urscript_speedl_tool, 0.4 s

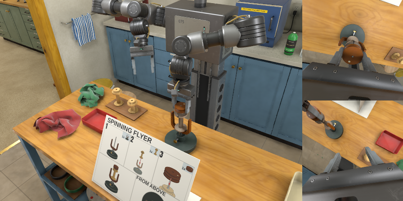R -72 577 1053, 3 91 -42, -100 0 -8, 76. L 90 658 851, 0 100 0, -80 0 60, 53. Camera 1736, -4 58 81, 100 6 0

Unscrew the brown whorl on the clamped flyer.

speedl(in_tool([0.000, 0.000, 0.000, 0.00, 0.00, 0.00]), a=5) # right
rq_move(79) # right
speedl(in_tool([0.001, -0.001, -0.001, 0.00, 0.00, 1.28]), a=5) # left
rq_move(106) # left
